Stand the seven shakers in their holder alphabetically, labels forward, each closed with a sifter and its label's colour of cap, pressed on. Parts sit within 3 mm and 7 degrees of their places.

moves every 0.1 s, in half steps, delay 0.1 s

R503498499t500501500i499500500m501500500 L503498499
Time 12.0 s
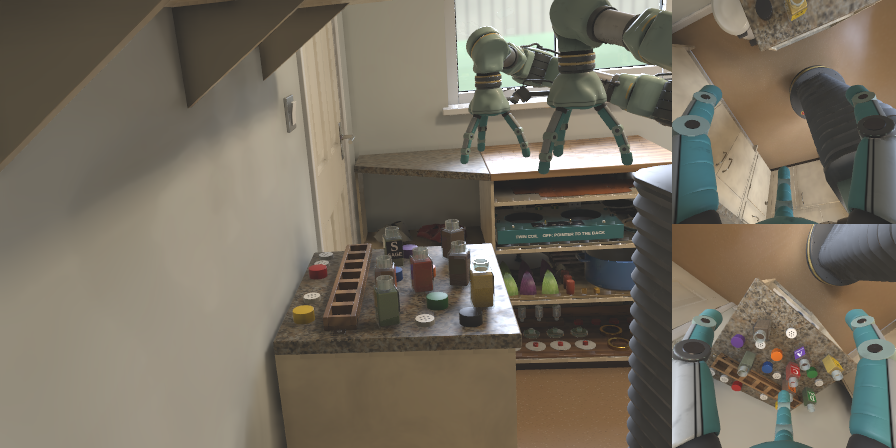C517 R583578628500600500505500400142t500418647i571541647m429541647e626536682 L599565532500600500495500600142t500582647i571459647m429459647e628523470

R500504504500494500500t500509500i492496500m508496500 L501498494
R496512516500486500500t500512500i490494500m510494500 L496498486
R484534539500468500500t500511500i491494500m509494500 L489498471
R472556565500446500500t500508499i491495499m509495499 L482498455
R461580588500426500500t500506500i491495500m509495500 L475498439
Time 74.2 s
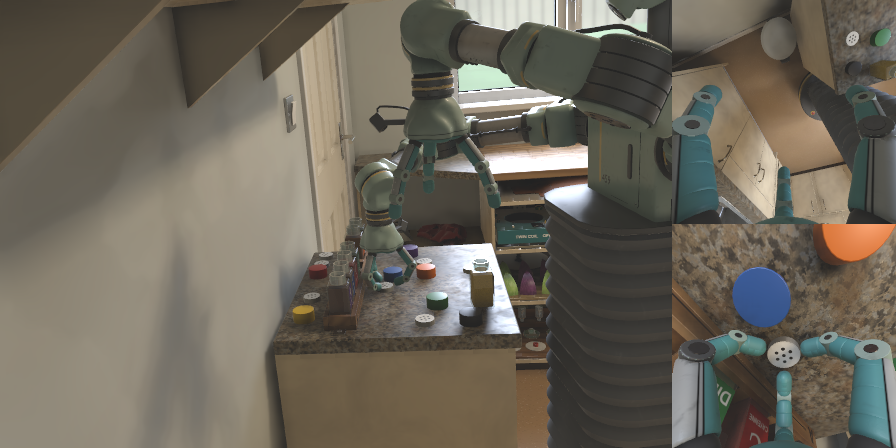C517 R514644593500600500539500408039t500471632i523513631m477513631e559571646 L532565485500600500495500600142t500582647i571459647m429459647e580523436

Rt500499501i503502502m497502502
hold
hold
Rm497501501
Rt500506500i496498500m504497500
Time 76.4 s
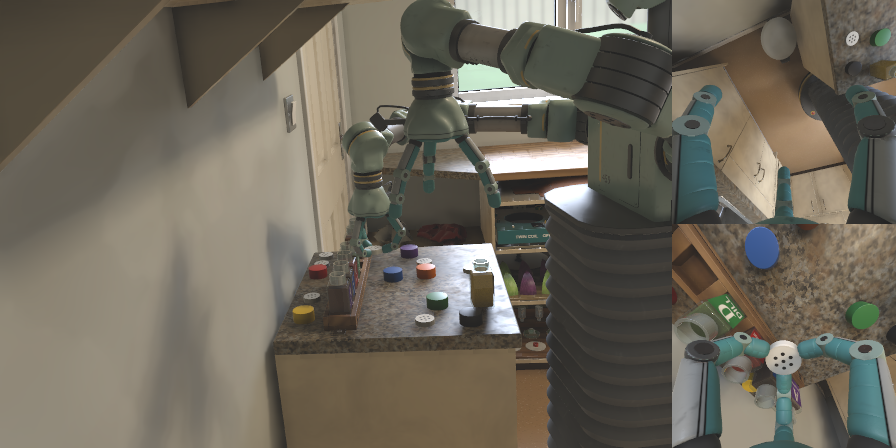C517 R505614577500600500539500408033t500475632i521512631m479512631e550552628 L532565485500600500495500600142t500582647i571459647m429459647e580523436

R421506457
R441526478
R469526494t500506497i493495496m506496497
R488516500
hold
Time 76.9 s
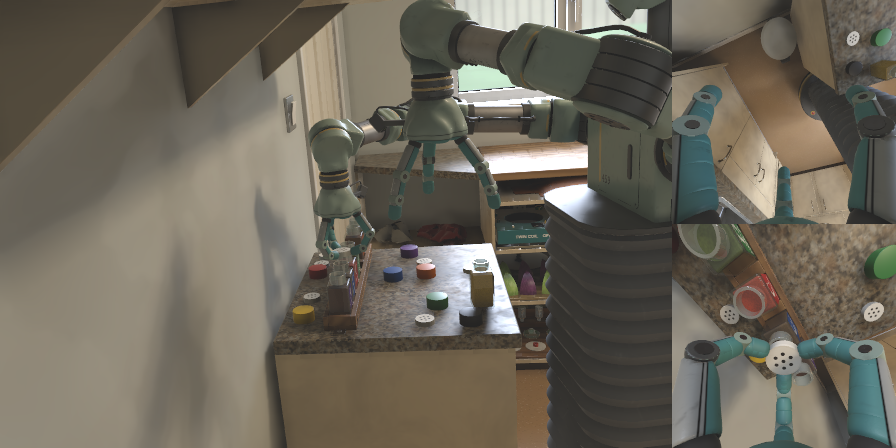C517 R491614569501600500539500408033t500475632i521512631m479512631e547554613 L532565485500600500495500600142t500582647i571459647m429459647e580523436

hold
hold
hold
hold
hold
R502498504
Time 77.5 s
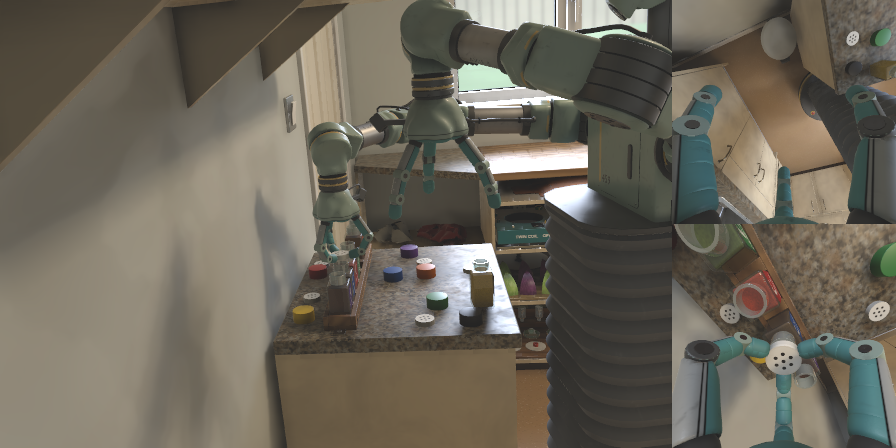C517 R491615569500600500539500408033t500475632i521512631m479512631e547554613 L532565485500600500495500600142t500582647i571459647m429459647e580523436

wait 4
R503500502
R503502502
R503506502
R502510501i494494497
R502512501
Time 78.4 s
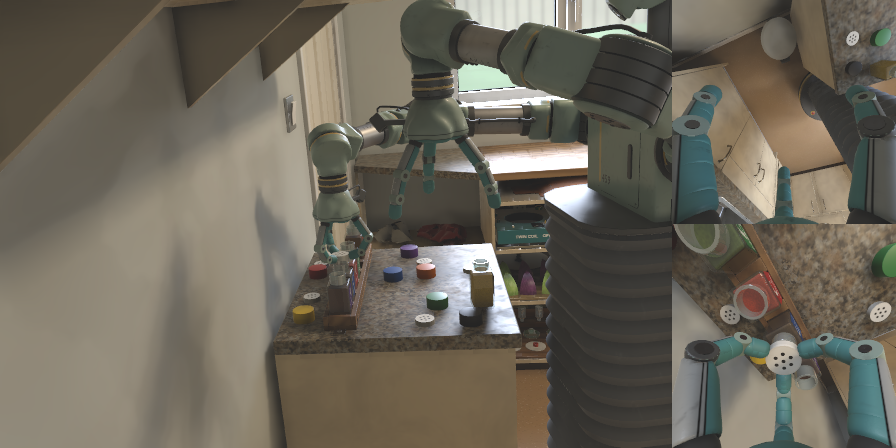C517 R491616569500600500539500408033t500475632i521512631m479512631e547555613 L532565485500600500495500600142t500582647i571459647m429459647e580523436

R504512500
R504512500
R504512500
R503512502
R503510502
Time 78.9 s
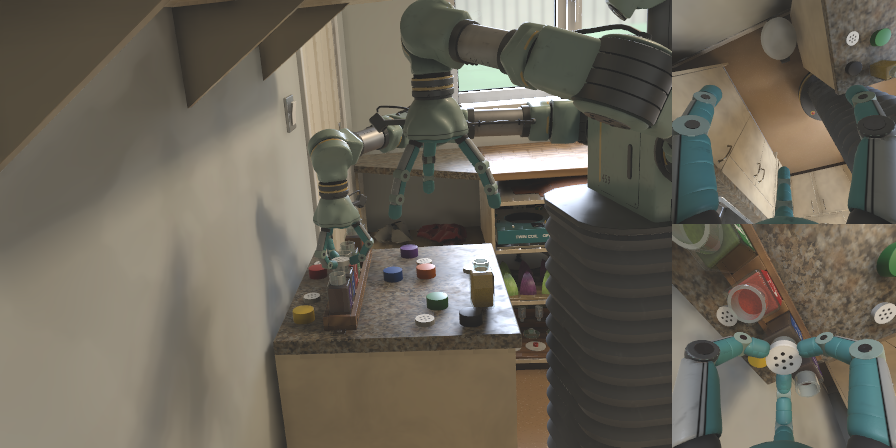C517 R491619569500600500539500408033t500475632i522511632m479512631e546557613 L532565485500600500495500600142t500582647i571459647m429459647e580523436

Ri492495496m505496498
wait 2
R503498502t500504498i495496497m504497498
Rt500501499i499499499m501499499
R503496502t500499500i501500500m499500500
R503492502t500498500i502501500m498501500
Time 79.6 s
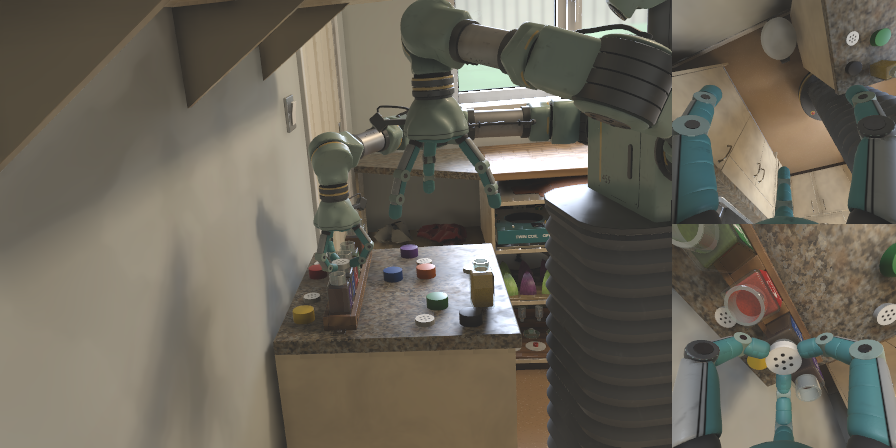C517 R491620569500600500539500408035t500474631i522512632m478512632e547557613 L532565485500600500495500600142t500582647i571459647m429459647e580523436

R503476502t500497500i503501500m497502500
R507456500t500496501i504502500m497502500
R521446491500498500500t500497500m497502500
R542452478500494500500t500498500
R572488458500486500500t500499500i501501500m498501500
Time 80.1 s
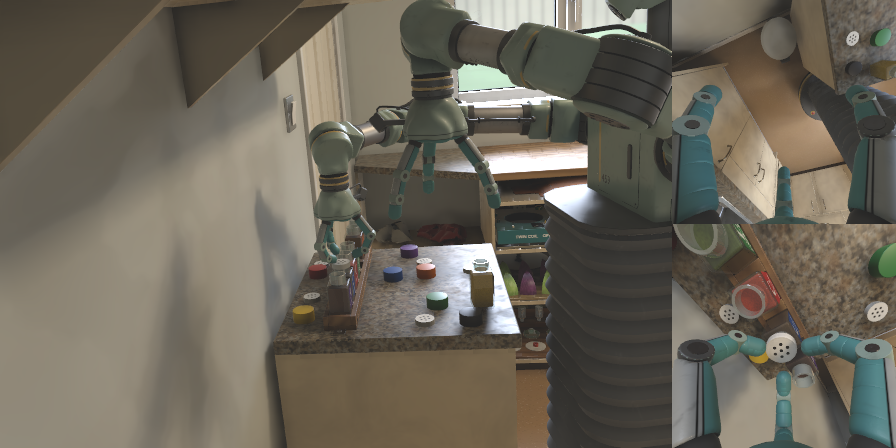C517 R493613568500600500540500408044t500470632i526514632m474515632e547552614 L532565485500600500495500600142t500582647i571459647m429459647e580523436

R599530439500480500500t500499501i501501501
R621572426500476500500
R630596422498476499500
R629606424498476499500i500501500
R619604430498478499500
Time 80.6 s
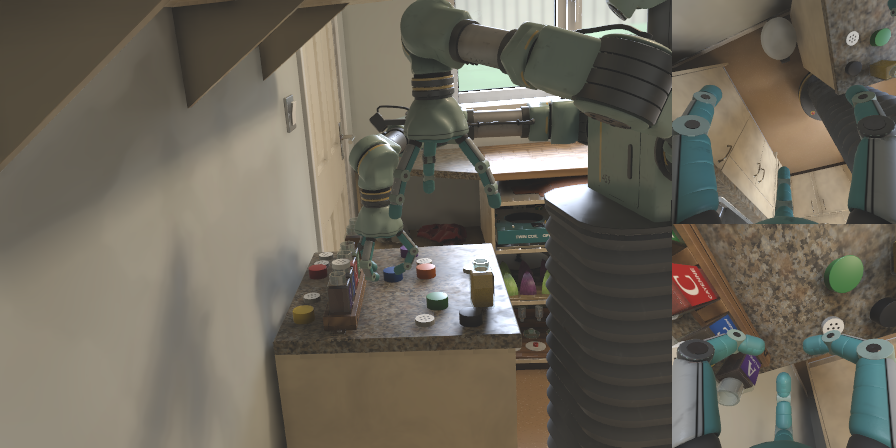C517 R520628552500600500555500417047t500469633i527515633m473515632e547561617 L532565485500600500495500600142t500582647i571459647m429459647e580523436

R594584445498482499500
R565558463498488499500
R533530482
R516512493
hold
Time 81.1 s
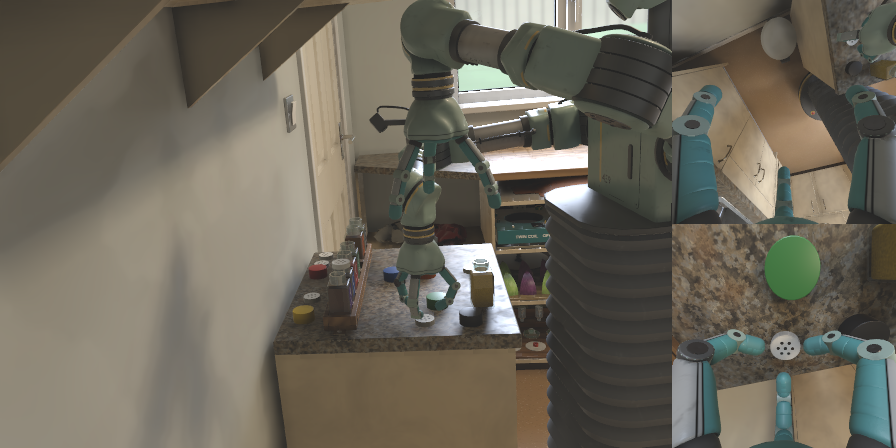C517 R530639545500600500561500421047t500469633i527516633m473515632e547570613 L532565485500600500495500600142t500582647i571459647m429459647e580523436

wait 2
R501506503i498499499m501500500
R501514503502500501500t500503499i495497498m505498498
R501526503t500501500i498499499m501500499
R502530501t500503499i496497499m504498499
R503524502t500500501i502501502m498501502
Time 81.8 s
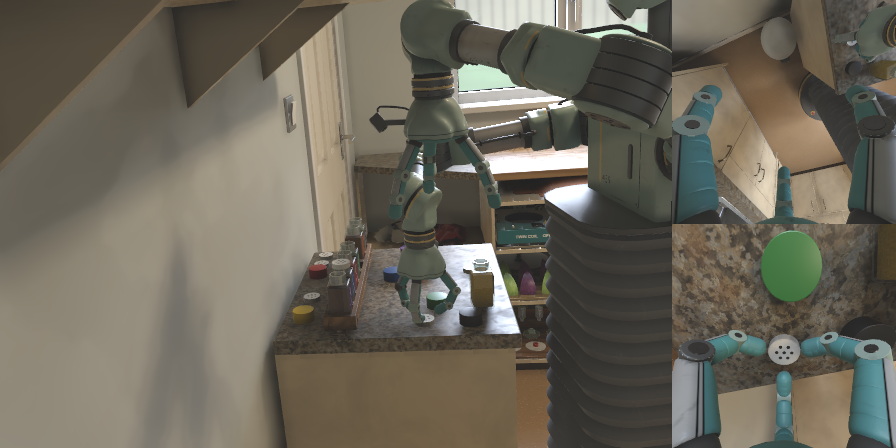C517 R530643545500600500561500421041t500471632i524514631m475514631e547572613 L532565485500600500495500600142t500582647i571459647m429459647e580523436

hold
Ri503502501m498501501
Rt500499500
hold
Rt500505500i497498500m503498500
Rt500506500m504498500
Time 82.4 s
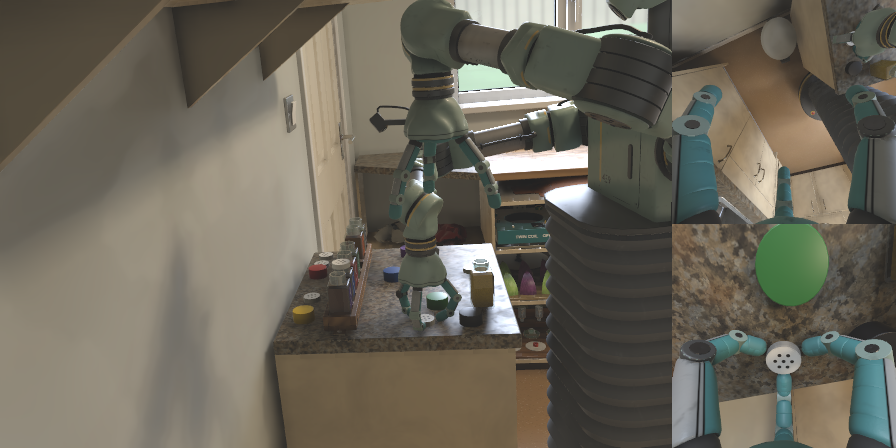C517 R530644545500600500561500421043t500470633i526515632m474515632e547574613 L532565485500600500495500600142t500582647i571459647m429459647e580523436

Ri496498500
Rt500504500i496498500m504498500
Rt500499499i498499499m501499499
Rt500502498i495497497m505497497
Rt500504496i492495495m508495495
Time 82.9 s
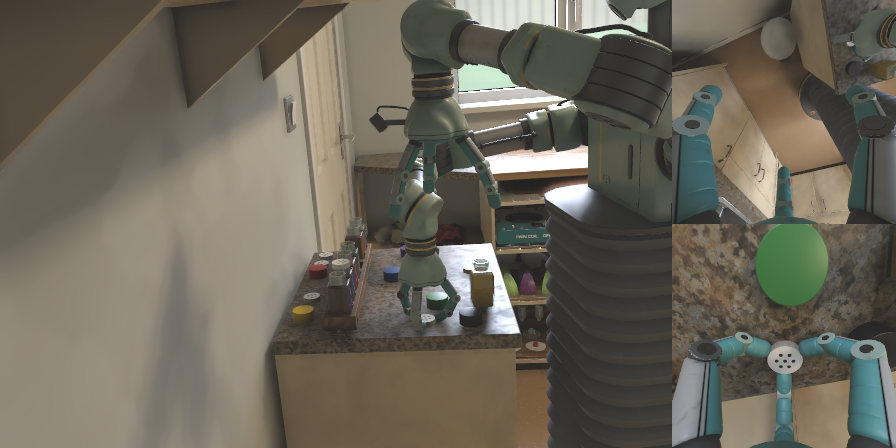C517 R530644545500600500561500421035t500475632i522513632m478513632e547574613 L532565485500600500495500600142t500582647i571459647m429459647e580523436

Rt500506497
R499494502
R485472505
R465444510500504500500
R426408517500508500500
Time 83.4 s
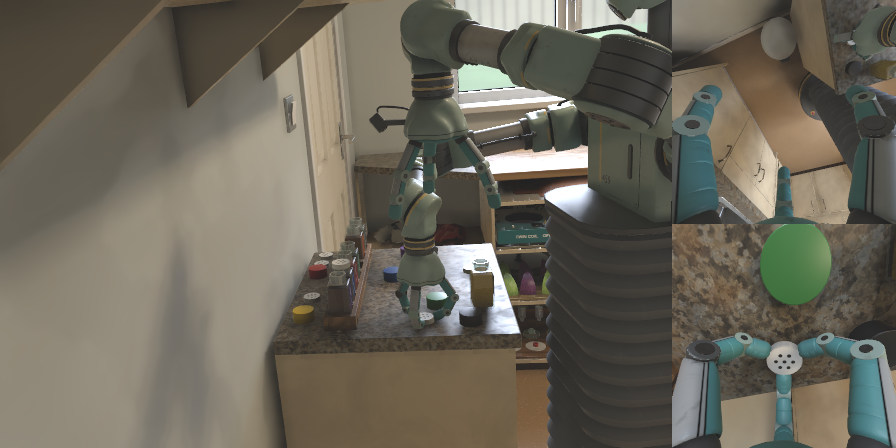C517 R528641546500600500561500421033t500476632i522512631m479512631e547571613 L532565485500600500495500600142t500582647i571459647m429459647e580523436

R394382524500514500500
R366368529500516500500
R358368531500518500500
R366394529500518500500
R381426526500516500500
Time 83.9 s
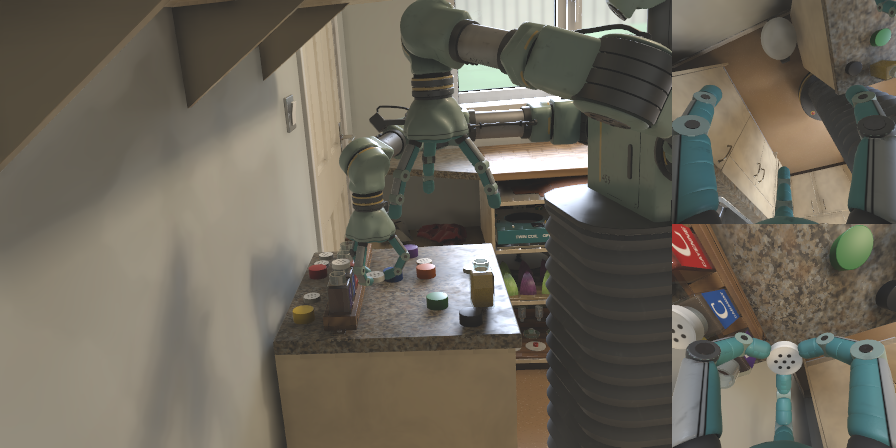C517 R501616551501600500551500414033t500476632i522512631m479512631e546554606 L532565485500600500495500600142t500582647i571459647m429459647e580523436

R416472521499512502500
R448504514
R479518509
hold
hold
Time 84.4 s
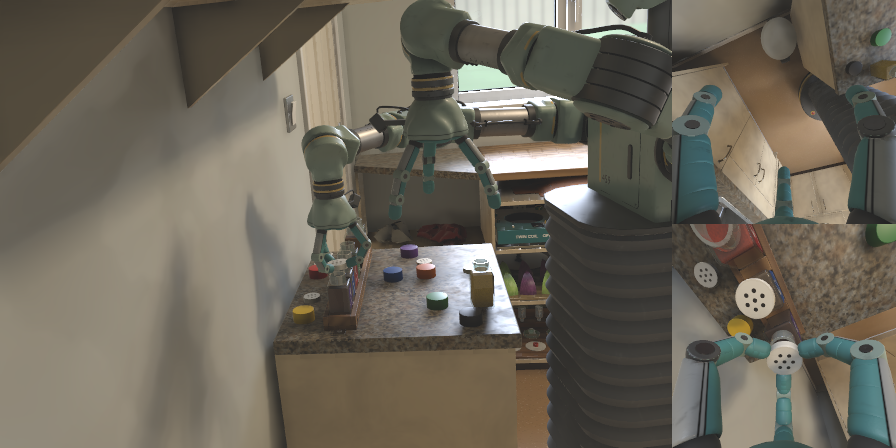C517 R489615553500600500547500412033t500476632i522512631m479512631e546554596 L532565485500600500495500600142t500582647i571459647m429459647e580523436

hold
hold
R503500502
R502502504
R502504504
R504508505
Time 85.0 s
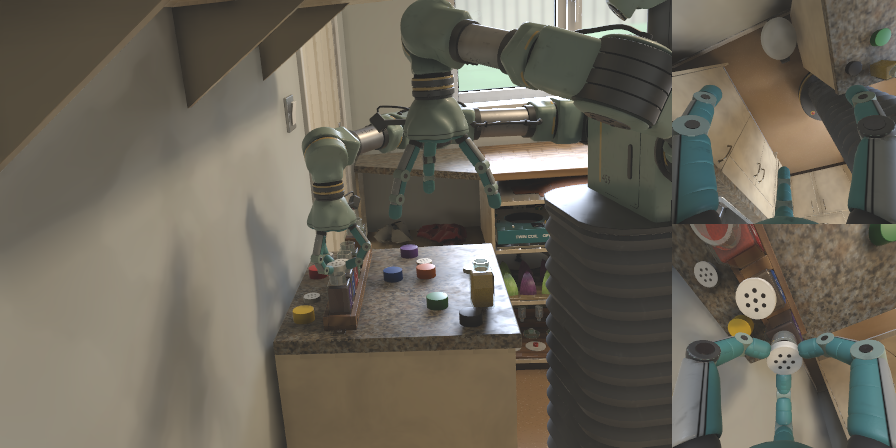C517 R489615553500600500547500412033t500476632i522512631m479512631e546554596 L532565485500600500495500600142t500582647i571459647m429459647e580523436

R505510503
R505512503
R503512502
R503512502
R503512502
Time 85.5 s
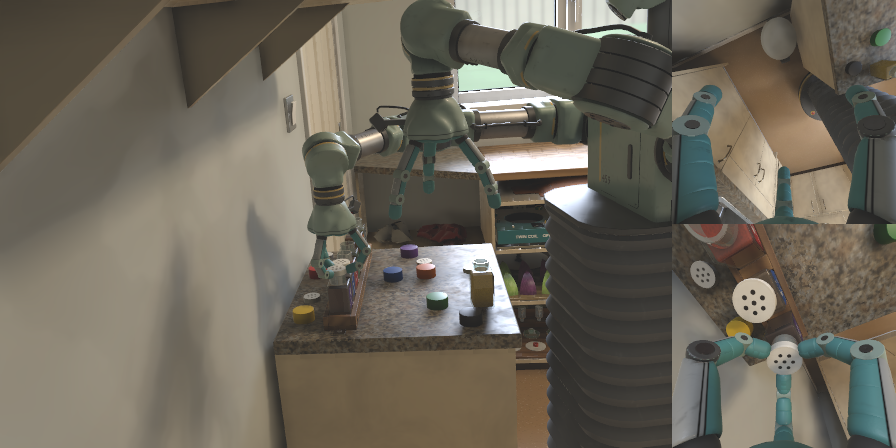C517 R489618553500600500547500412033t500476631i522512631m479512631e546556596 L532565485500600500495500600142t500582647i571459647m429459647e580523436

R505512503
R505508503
R505504503
hold
hold
R503498502t500503499i496497498m504498498
